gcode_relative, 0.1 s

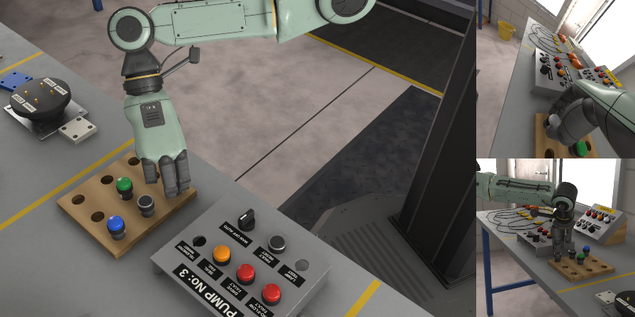R 631 -45 53, 0 0 -100, 13 99 0, 21, tips 19 35 149, 31 76 150, 8 76 150, -13 49 74. Camera 772 553 723, -29 -64 -72, -91 41 0

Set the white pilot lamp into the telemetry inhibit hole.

G91 G1 X0.0 Y0.0 Z0.9 A0.0 B0.0 C0.0 S6.6
M100 (ring) 0.0 0.5 -0.9
